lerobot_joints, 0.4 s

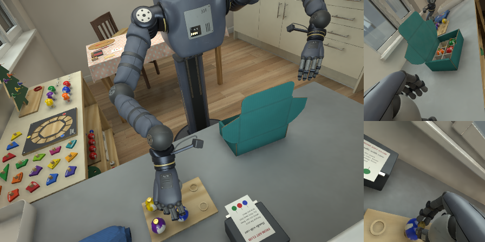R joints 47 38 -43 69 29 -60 40, 695 -374 831, 6 -3 -100, 95 -31 7, 8, tips 15 34 124, 24 56 125, 6 58 125, -10 40 64, -21 39 58. L joints 27 91 -48 119 112 -30 -43, 424 313 906, 11 -14 -98, -63 76 -17, 50, tips 15 -14 124, 22 -80 125, 4 -79 125, -13 -80 121, -28 -82 109. Torso joints 686. Base. Camera 997 -373 1410, -74 17 -65, 36 92 -17
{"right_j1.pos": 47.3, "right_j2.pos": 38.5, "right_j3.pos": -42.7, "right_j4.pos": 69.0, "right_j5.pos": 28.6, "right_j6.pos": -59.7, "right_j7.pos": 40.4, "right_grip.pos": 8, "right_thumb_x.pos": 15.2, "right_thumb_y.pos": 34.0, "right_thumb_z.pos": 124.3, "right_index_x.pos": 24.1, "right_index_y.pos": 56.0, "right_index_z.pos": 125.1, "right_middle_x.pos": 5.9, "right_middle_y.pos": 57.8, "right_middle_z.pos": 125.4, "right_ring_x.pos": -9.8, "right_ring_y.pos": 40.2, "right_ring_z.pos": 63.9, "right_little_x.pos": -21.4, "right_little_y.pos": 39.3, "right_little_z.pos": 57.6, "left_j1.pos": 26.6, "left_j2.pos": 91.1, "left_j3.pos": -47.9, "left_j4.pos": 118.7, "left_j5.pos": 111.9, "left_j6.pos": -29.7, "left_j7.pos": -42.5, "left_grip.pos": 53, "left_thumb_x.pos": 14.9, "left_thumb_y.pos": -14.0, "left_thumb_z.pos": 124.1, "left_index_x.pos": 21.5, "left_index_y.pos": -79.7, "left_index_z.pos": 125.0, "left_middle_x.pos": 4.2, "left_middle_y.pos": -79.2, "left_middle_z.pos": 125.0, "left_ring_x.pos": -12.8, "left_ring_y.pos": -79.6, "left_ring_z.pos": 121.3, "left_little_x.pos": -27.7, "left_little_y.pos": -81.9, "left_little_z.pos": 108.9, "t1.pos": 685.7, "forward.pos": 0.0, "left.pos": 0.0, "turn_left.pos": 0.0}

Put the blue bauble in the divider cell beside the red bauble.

{"right_j1.pos": 49.6, "right_j2.pos": 43.3, "right_j3.pos": -41.5, "right_j4.pos": 82.6, "right_j5.pos": 31.9, "right_j6.pos": -71.0, "right_j7.pos": 42.4, "right_grip.pos": 0, "right_thumb_x.pos": 15.2, "right_thumb_y.pos": 43.0, "right_thumb_z.pos": 122.3, "right_index_x.pos": 23.1, "right_index_y.pos": 51.1, "right_index_z.pos": 123.3, "right_middle_x.pos": 5.8, "right_middle_y.pos": 53.6, "right_middle_z.pos": 124.2, "right_ring_x.pos": -9.8, "right_ring_y.pos": 40.1, "right_ring_z.pos": 59.4, "right_little_x.pos": -20.0, "right_little_y.pos": 39.3, "right_little_z.pos": 54.8, "left_j1.pos": 26.6, "left_j2.pos": 91.2, "left_j3.pos": -47.9, "left_j4.pos": 118.8, "left_j5.pos": 112.0, "left_j6.pos": -29.6, "left_j7.pos": -42.5, "left_grip.pos": 53, "left_thumb_x.pos": 14.8, "left_thumb_y.pos": -14.2, "left_thumb_z.pos": 124.1, "left_index_x.pos": 21.5, "left_index_y.pos": -80.1, "left_index_z.pos": 125.0, "left_middle_x.pos": 4.3, "left_middle_y.pos": -78.8, "left_middle_z.pos": 125.0, "left_ring_x.pos": -12.8, "left_ring_y.pos": -79.8, "left_ring_z.pos": 121.3, "left_little_x.pos": -27.7, "left_little_y.pos": -81.9, "left_little_z.pos": 108.9, "t1.pos": 685.4, "forward.pos": 0.1, "left.pos": 0.0, "turn_left.pos": 0.0}
